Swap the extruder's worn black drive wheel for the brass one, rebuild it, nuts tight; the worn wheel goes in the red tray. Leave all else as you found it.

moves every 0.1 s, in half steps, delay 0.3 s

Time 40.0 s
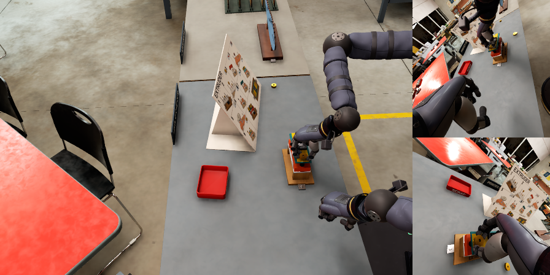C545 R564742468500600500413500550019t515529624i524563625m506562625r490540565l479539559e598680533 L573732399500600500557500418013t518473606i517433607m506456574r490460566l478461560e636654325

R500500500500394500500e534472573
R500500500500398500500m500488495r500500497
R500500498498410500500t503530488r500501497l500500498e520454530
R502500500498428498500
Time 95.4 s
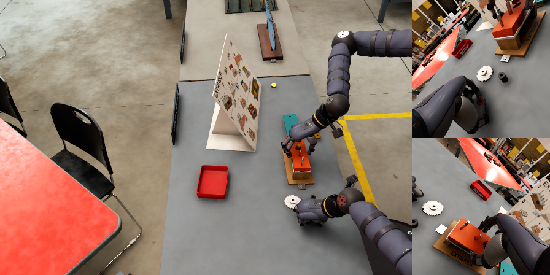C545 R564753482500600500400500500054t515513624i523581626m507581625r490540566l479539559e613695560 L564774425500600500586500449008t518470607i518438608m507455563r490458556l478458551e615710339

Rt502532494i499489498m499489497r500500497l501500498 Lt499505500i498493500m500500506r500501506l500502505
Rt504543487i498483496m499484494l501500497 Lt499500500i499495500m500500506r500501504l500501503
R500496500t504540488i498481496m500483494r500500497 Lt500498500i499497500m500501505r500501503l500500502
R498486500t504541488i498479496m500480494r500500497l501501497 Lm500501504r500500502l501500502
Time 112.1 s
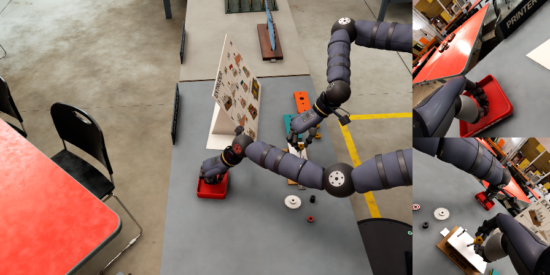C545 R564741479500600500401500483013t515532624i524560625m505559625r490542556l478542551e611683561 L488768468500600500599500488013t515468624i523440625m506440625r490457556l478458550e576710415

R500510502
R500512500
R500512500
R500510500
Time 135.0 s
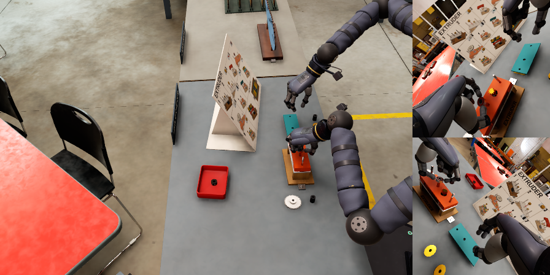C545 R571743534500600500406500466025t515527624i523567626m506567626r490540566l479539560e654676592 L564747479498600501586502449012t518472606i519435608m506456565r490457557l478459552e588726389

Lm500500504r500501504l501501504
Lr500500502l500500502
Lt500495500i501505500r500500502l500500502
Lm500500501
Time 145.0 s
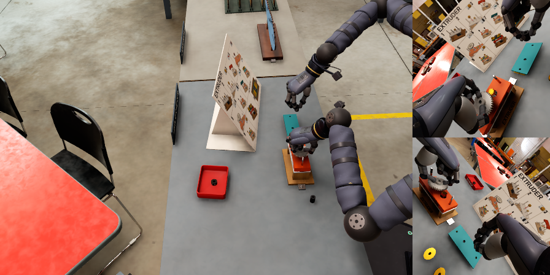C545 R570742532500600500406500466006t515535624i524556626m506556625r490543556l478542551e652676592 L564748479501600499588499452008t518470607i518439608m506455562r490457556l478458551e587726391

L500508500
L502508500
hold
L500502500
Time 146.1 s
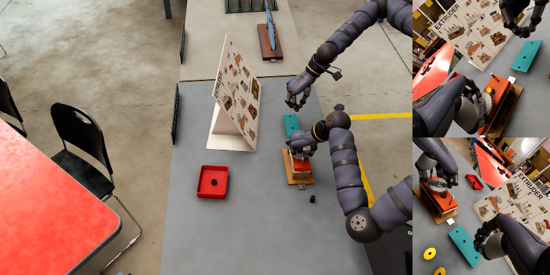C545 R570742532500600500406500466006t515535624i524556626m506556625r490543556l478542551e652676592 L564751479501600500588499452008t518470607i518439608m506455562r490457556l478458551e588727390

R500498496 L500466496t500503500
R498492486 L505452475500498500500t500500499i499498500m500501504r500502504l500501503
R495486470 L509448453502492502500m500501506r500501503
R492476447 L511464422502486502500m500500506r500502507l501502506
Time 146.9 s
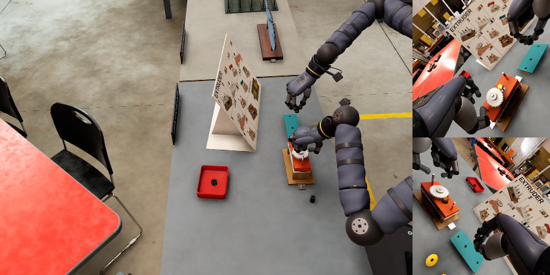C545 R569739526500600500406500466006t515535624i524555625m506556625r490543556l478542551e647676590 L565740470500600500591500458013t518473607i517434608m506456568r490458560l478460554e588724384

R489500417e433502457 L510584445500490498500
R489504437e448500464 L506576463498494500500m500500501r500501501l501500501
R493504458 L503554477498496500500r500501501
R498504478 L503528490
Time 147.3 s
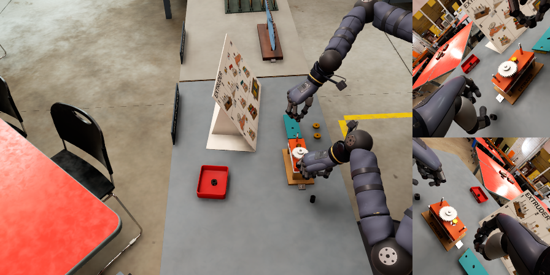C545 R566735507500600501406500466006t515535624i524555625m506556625r490543556l478542551e633676583 L569749449500600501595500470013t518473607i517434608m506456573r490459564l478460558e599724363

Lr500500501l500500501
Lr500500501
hold
Rt503516495i498491497 L500500500
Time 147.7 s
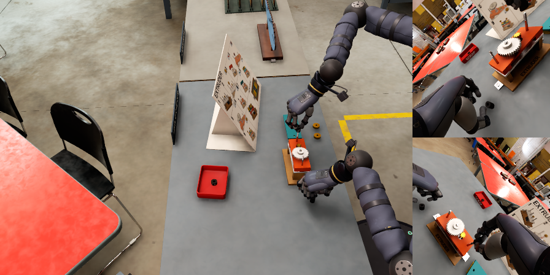C545 R564736496500600501406500466006t515535624i524555625m506556625r490543556l478542551e624676576 L570762443500600500596500473013t518473607i517434608m506456574r490460565l479460559e606725357

hold
R500500500498500502500 L500502500
R500504502498500504500 L500504502
R502508502498500504500 L500506502
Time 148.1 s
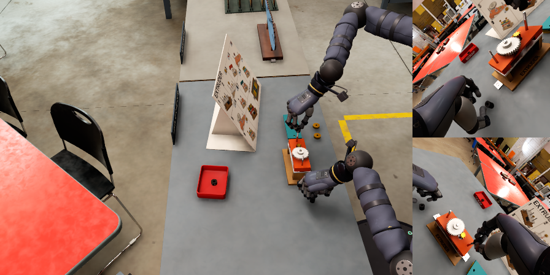C545 R564736497500600500406500466006t515535624i524555625m506556625r490543556l478542551e624676577 L570762443500600500596500473013t518473607i517434608m507456574r490460566l479461560e606725357

R502510500 L500508502
R500512498 L500508500
R500512498 L502506500
R500510500 L502506500
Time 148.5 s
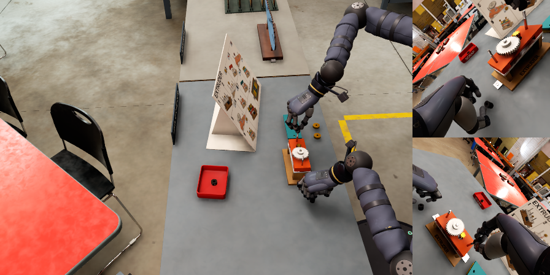C545 R564737497498600500406498466006t516535624i525555625m506556625r490543556l478542551e625677577 L570763443500600500596500473013t518473607i517434608m507456574r490460566l479461560e606725357

R500510500 L500508500
R500510500 L500508500
R500512500 L500508500
R500512500 L500508500
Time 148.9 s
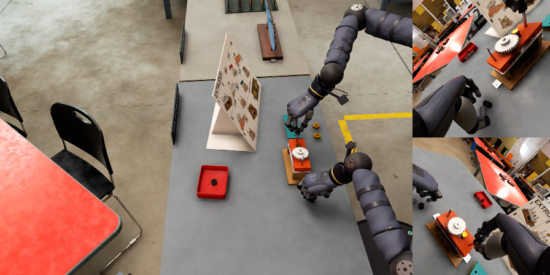C545 R564739497498600499406498466006t516535624i525555625m506556625r490543556l478542551e625679577 L570764443500600500596500473013t518473607i517434608m507456574r490460566l479461560e607726357

R500510500 L500508500
R500510500 L500506500
R500512500 L500506500
R500512500 L500506500
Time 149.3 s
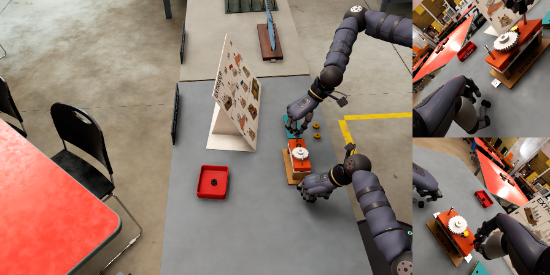C545 R564742497498600499406498466006t516535624i525555625m506556625r490543556l478542551e625681577 L570766443500600500596500473013t518473607i517434608m507456574r490460566l479461560e607726357

R500510500 L500508500
R500510500 L500508500
R500512500i497490496 L500508500
R500512500 L500506500
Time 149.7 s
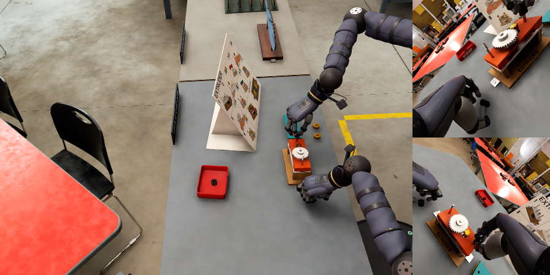C545 R564744497498600499406498466006t516535624i525555625m506556625r490543556l478542551e625682577 L570768443500600500596500473013t518473607i517434608m507456574r490460566l479461560e608726357

R500510500 L500506500
R500510500 L500508500
R500512500 L500508500e500496498
R500508500 L500506500
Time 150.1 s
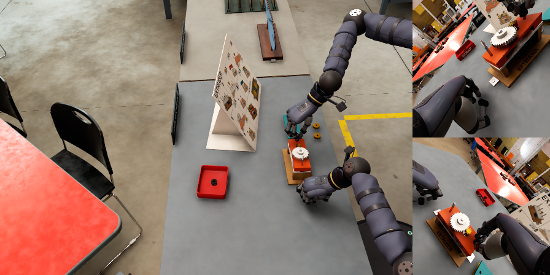C545 R564746497498600499406498466006t516535624i524555625m506556625r490543556l478542551e625684576 L570769443500600500596500473013t518473607i517434608m507456574r490460566l479461560e608727357

R500504500 L500502500
hold
hold
hold
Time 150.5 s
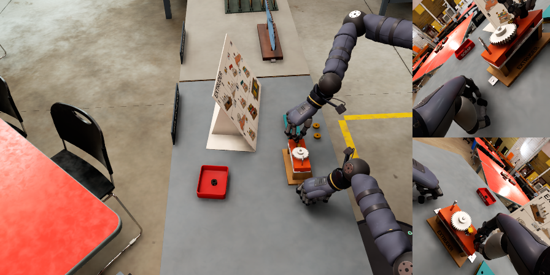C545 R564748497498600499406498466006t516535624i524555625m506556625r490543556l478542551e625685576 L570771443500600500596500473013t518473607i517434608m507456574r490460566l479461560e608726357

Rt501508497i499495498m500497498 L500500500502498500500t500495500i501505500
R500500500t500501500i500500501m500499500
Rt500499500i500502500m500502500 Li501505500
R500496500t500498500i500503500m500503500 Lt500498500i501505500
R500482500t500497500i500504499m500504500 Li500505500
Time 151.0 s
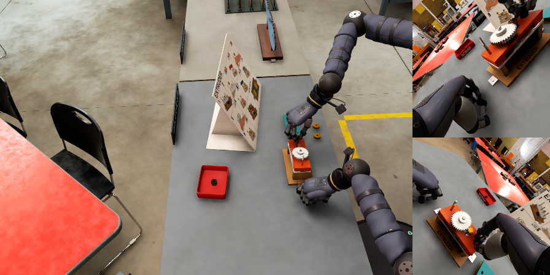C545 R564748497498600499406497466006t515534624i524555625m506556625r490543556l478542551e625685576 L570771444500600500596500474009t518471607i518436608m507456574r490460566l479461560e609727357

R500466500t500492500i500510500m500508500r500499502l500499501 Lt500501500i500501500
R500456500t500485500i500517500m500515500r500497503l500500503e498466504 Lt500499498i500502498m500500499r500500499l500500499
R502450504t500479500i500522500m500522500r500498506l500499503 L500498500t501496497i501505497m500500497r500500497l500500497
R501450524500506498500t500482500i500519500m500519500r500499504l501498506 L500488500t501493496i501507496l501500497
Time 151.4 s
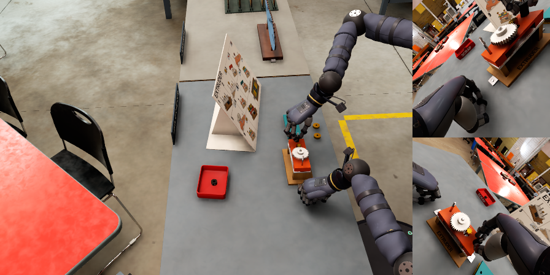C545 R564746497498600499406498466014t515531625i524559625m506560625r490543556l478542551e625684576 L570771444500600501596500474005t518468607i518441609m507456574r490460566l479461560e609727357

R501460548502514496500r500500503 L500474502t500495498m500500497r500500497
R504490572502520496500r500500502l500500503 L501450506t500493497i502508496m500500497r500500497l501499498
R506524588500524498500t500499500r500500502l500500502 L497428510m500500497l501500498
R504554590500524500500r500500502 L494414521m500500497r500500497l500500498
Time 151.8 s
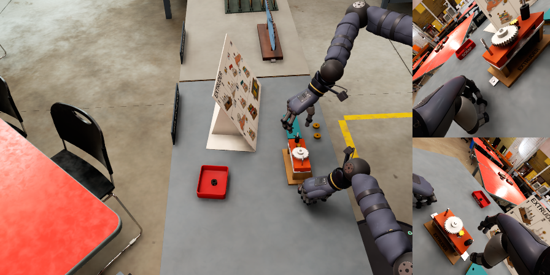C545 R564735500498600499405498470058t515510625i524583626m506583625r490540562l478540556e626677578 L570769443500600501596500474003t518467606i518441608m507456572r490460563l479461557e608726357

R503570582500522500500i499500500r500500502e545526523 L492412533m500500497r500500497l500500498e447492548
R502576572500520500500r500500502e536524516 L489416544
R503574564500518500500 L486424552t500494497i500509496m500500497r500499497l500499498
R504560550500514500500 L483448566
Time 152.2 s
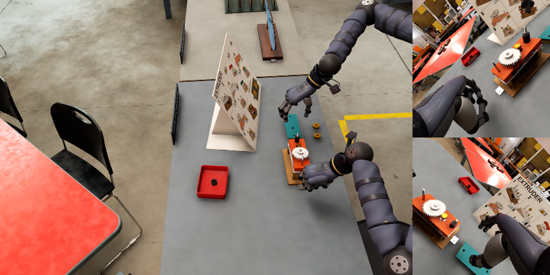C545 R566742518500600500401500486063t515508625i524586626m506585625r490540564l478539559e637679585 L569753447500600501597500474003t518467606i520441608m507456568r490460560l479460555e603725360

R502542536500510500500 L483472576
R500520518 L485490564m500499498r499499499l500499499
R501506506 L489500544
L494504521500500502500
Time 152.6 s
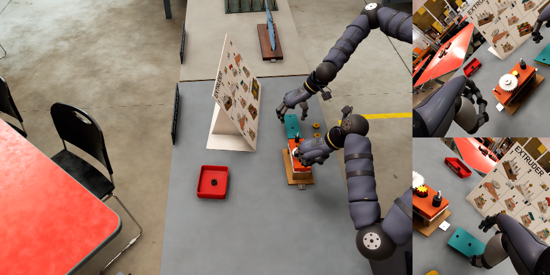C545 R566756531500600499400500498063t515508625i523586626m506585625r490540566l478539559e644684588 L566739460500600501596500474003t518467606i518441608m507456565r490459557l479459552e591724376

Li502509495r500499499l500500499
hold
hold
hold
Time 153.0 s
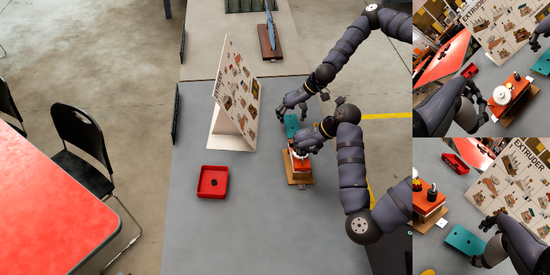C545 R566758533500600499400500500063t515508625i523586626m506585625r490540566l478539559e645685588 L564739468500600500596500474004t518467606i518441608m507455563r490458557l478458552e587725388

R500502500 L500502500502500504500
R500506500 L500506500503500508500
R502508500 L500510498
R502508500 L500510498
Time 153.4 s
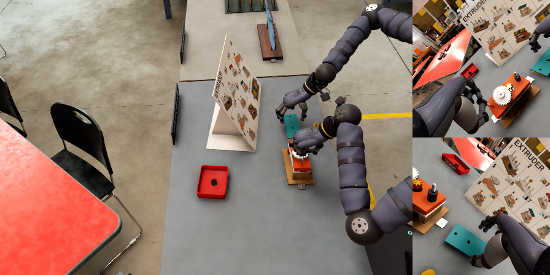C545 R566758533500600499400500500063t515508625i523586626m506585625r490540566l478539559e645685588 L564739468499600500596501474003t518467606i519441608m507455563r490457556l478458551e587725388

R502508500 L500512500
R502508500502500500500 L500512500
R500506500 L500510500
R500506500 L500510500
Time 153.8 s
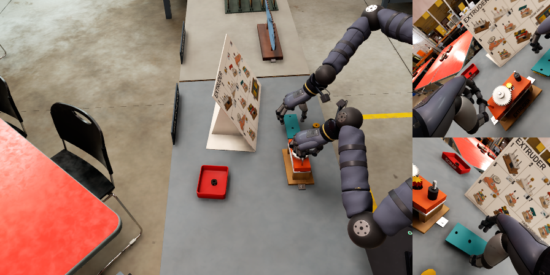C545 R566760533500600500400500500063t515508625i523586626m506585625r490540566l478539559e645686588 L564741468496600502596504474003t518467606i519441608m507455563r490457556l478458551e589726386

R500506500 L500512500
R500508500 L500512500
R500508498 L500512500
R500506498 L502510500
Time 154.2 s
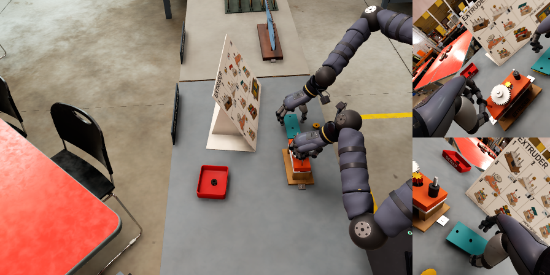C545 R567762533500600500400500500063t515508625i523586626m506585625r490540566l478539559e645687588 L564744468496600501596504474003t518467606i519441608m507455563r490457556l478458551e590727386

R500506500 L502510500
R500508500 L500510500
R502508500 L500510500
R500506500 L500512500
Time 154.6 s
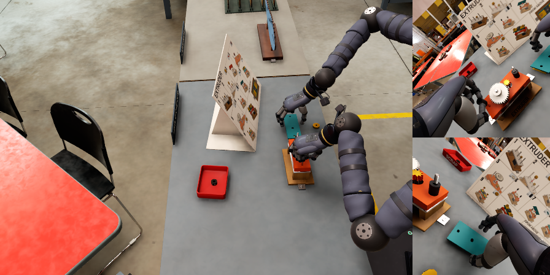C545 R566763533500600500400500500063t515508625i523586626m506585625r490540566l478539559e645688588 L564746468496600501596504474003t518467606i519441608m507455563r490457556l478458551e591727385

R500506500 L500512500
R500508500 L500512500
R500508500 L500510500
R500506500 L500510500
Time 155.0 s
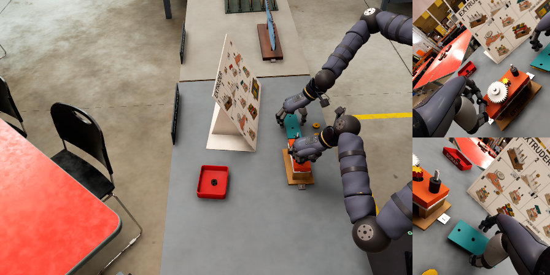C545 R567765533500600500400500500063t515508625i523586626m506585625r490540566l478539559e645689587 L564749468496600501596504474003t518467606i519441608m507455563r490457556l478458551e592728384

R500506500 L500510500
R500508500 L500510500e499498494
L500506500
L500502500
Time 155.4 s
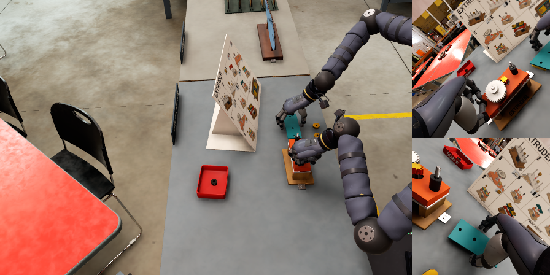C545 R567766533500600500400500500063t515508625i523586626m506585625r490540566l478539559e644689587 L564751468496600501596504474003t518467606i519441608m507455563r490457556l478458551e592729384

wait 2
R502500502t500504500i500495500m500495500 Lt500497499i501505498
R502498502 Lt501500500i500501500
Rm500495500 L500498500t500502500i500498500
Rt500503500i500495500m500495500 L500494500t500503501i500497500
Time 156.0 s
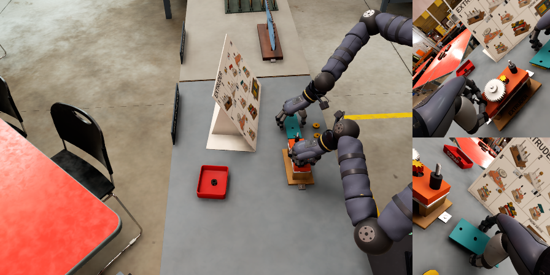C545 R567767533500600500400500500063t515508625i523586626m506585625r490540566l478539559e644690587 L564752468496600501596504474003t518467606i519441608m507455563r490457556l478458551e592729383

Rt500504500i500495500m500495500 L500484500t500504500i500496500
Ri500495500m500495500 L500472500t499506500i499493499m500501503r500501502l500501501
Rt500502500i500499500m500499500 L500462500t499503499m500500506r500503503l501503503
R500498500t501511499i500496499m500496499r500501499l501500499 L502456496500502500500m500500506r500502506l501502505
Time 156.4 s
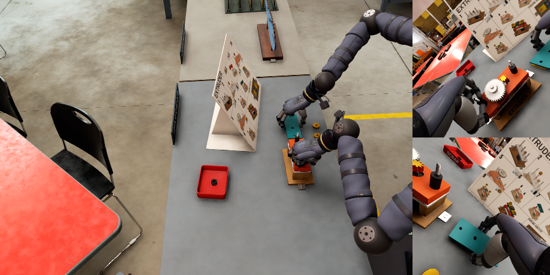C545 R567767533500600500400500500053t515512625i523580626m506580625r490540566l478539559e645690587 L564752468496600501596504474006t518469607i519439609m507455563r490457556l478458551e592729383

R500488500t501519497i500493499m500493498r500500497l501500497 L503452475498508496500i499499500m500500506r500501504
R500474498t501521497i499491499m500491498 L505458451497514492500m500501505r500500503
R501450492t501522496i499488498m500489497r500500497e499470506 L507476423497522494500m500501504r500500502l500499503
R500428480m500488497r500500497l500500498 L513492400500528498500r500500502
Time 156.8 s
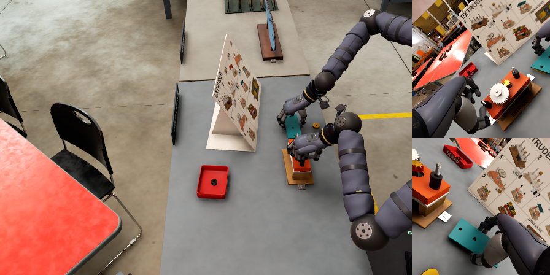C545 R567767533500600500400500500051t515512625i523578626m506578625r490540565l479539559e645690587 L564744468496600502596504473014t518473606i518433608m507456568r490460559l478461554e590727385

R498414466l501500498 L514496390500530498500r500500502l500500502e556442353
R499412454r500500497l501501498 L514492392500532500500r500500502l500500501
R498420444l500501498 L514490394500532500500r500500502
R497430434r500501497l500500498 L514490396500530498500m500500501r500500502l501500501
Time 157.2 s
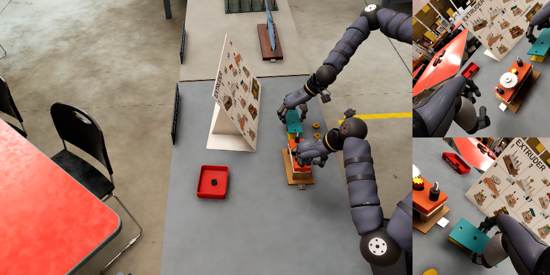C545 R567757531500600500400500500049t515514624i524577625m506577625r490540562l479539556e644685588 L565738452500600500591500459013t517473606i517432608m507457573r490460563l478460558e593720367

R495448420l500500498 L514488394500530498500
R494468410e429488456 L512488394500530500500
R493486404e423496444 L512488396502530500500
R493500404r500501499l500501499e424506436 L511488400502530500500l500501500e581322483
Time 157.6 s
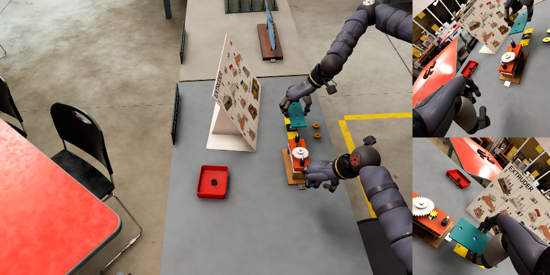C545 R566739519500600500400500500049t515513624i524577625m506577625r490540559l479540553e637679585 L569736429500600500579500438013t517473606i517432608m507457574r490460565l478460559e610699337

R495508404e430512431 L507488419500522500500e557378504
R496512410e438514433 L504492445500514500500
R494514432r499501499l500501500 L503496472500508500500
R497518456 L499500490
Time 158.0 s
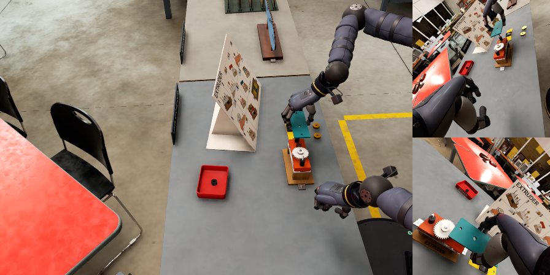C545 R565735499500600501400500500049t515513624i524577625m506577625r490541557l479540552e621678573 L572734406500600500562500422013t517473606i517432608m507457574r490460566l479461559e629660325

R500512480498500500500
hold
hold
hold
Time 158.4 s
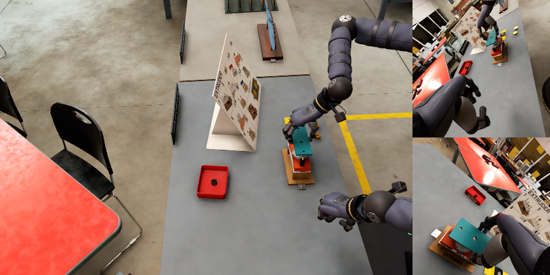C545 R564738483500600501400500500049t515513624i524577625m506577625r490542556l478542551e611681561 L572733398500600500557500418013t517473606i517432608m507457574r490460566l479461559e634651326

hold
R500504498502500500500
R500508500504500502500
R500508502
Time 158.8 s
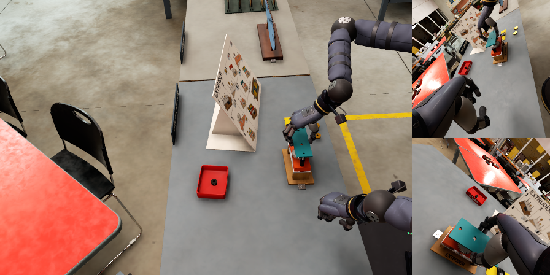C545 R564739483500600500400500500049t515513624i524577625m506577625r490542556l478542551e611682561 L572733399500600500557500418013t517473606i517432608m507457574r490460566l479461559e634651326

R500508502
R500508500
R500508500
R500506500
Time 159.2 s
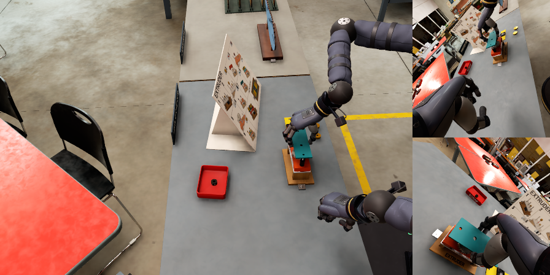C545 R564740483499600502400499500049t515513624i524577625m506577625r490542556l478542551e610682560 L572733399500600500557500418013t517473606i517432608m507457574r490460566l479461559e634651326

R500506500
R500504500
R500504500
R500506500
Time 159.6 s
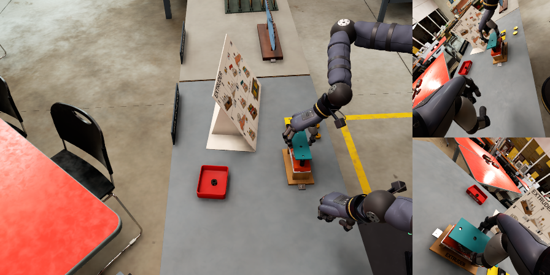C545 R564742483499600502400499500049t515513624i524577625m506577625r490542556l478542551e610683560 L572733399500600500557500418013t517473606i517432608m507457574r490460566l479461559e634651326

R502508500
R502510500
R500510500
R496506502
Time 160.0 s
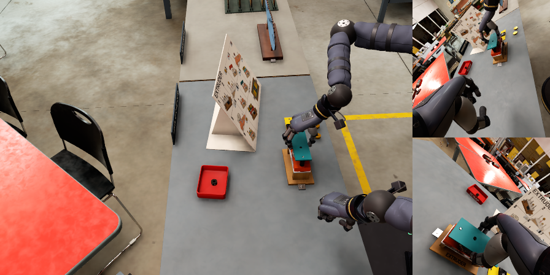C545 R564743483499600502400499500049t515513624i524577625m506577625r490542556l478542551e610684560 L572733399500600500557500418013t517473606i517432608m507457574r490460566l479461559e634651326

R496504504
R498502502
R504502498
R505502493
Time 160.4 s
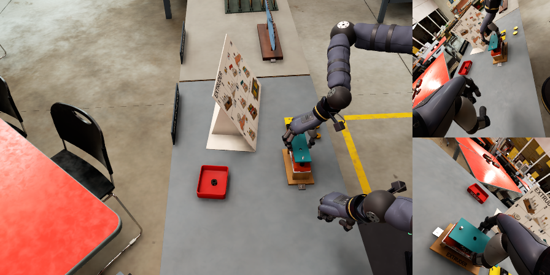C545 R564745483499600502400499500049t515513624i524577625m506577625r490542556l478542551e610685560 L572733399500600500557500418013t517473606i517432608m507457574r490460566l479461559e634651326

R507502493
R506500499
R506500503
R505500507e503490506
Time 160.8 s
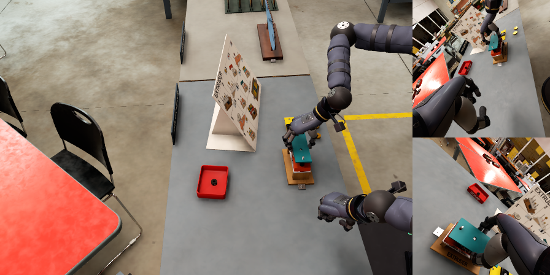C545 R564745483499600502400499500049t515513624i524577625m506576625r490542556l478542551e610686560 L572733399500600500557500418013t517473606i517432608m507457574r490460566l479461559e634651326

R500500504e500492502
R498500498
R495500494
R493500493
